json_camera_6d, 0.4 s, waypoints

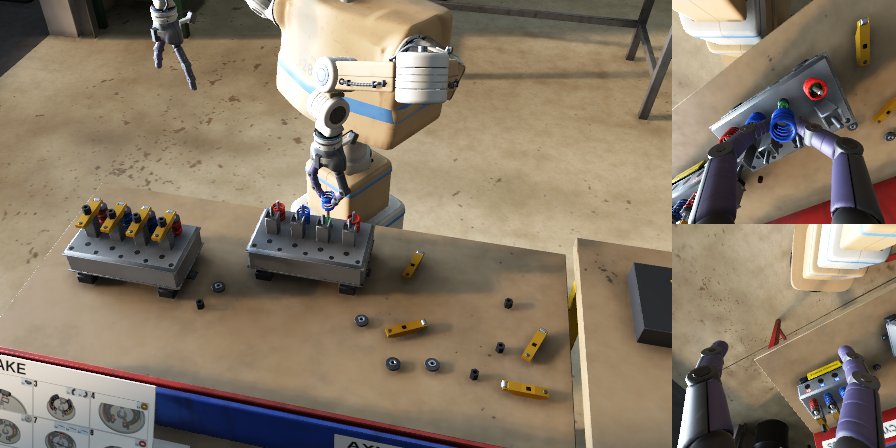R -404 -378 1637, -1 73 68, 71 48 -51, 126, tips 0 -74 146, 0 74 147. L -17 -62 1465, -1 73 69, 74 46 -49, 25, tips 0 20 146, 0 -22 146. Base. Camera 1142, 1 -73 -68
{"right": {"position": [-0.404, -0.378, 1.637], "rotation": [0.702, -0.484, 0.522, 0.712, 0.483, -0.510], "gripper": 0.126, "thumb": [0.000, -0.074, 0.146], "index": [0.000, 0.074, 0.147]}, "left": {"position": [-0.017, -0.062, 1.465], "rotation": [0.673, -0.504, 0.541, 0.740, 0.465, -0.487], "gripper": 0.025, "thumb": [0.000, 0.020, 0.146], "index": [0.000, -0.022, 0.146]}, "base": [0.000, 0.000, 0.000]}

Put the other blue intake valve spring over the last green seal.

{"right": {"position": [-0.405, -0.378, 1.637], "rotation": [0.702, -0.484, 0.522, 0.712, 0.483, -0.510], "gripper": 0.126, "thumb": [0.000, -0.074, 0.146], "index": [0.000, 0.074, 0.147]}, "left": {"position": [-0.017, -0.041, 1.486], "rotation": [0.673, -0.505, 0.541, 0.739, 0.465, -0.487], "gripper": 0.010, "thumb": [0.000, 0.006, 0.140], "index": [0.000, 0.000, 0.137]}, "base": [0.000, 0.000, 0.000]}
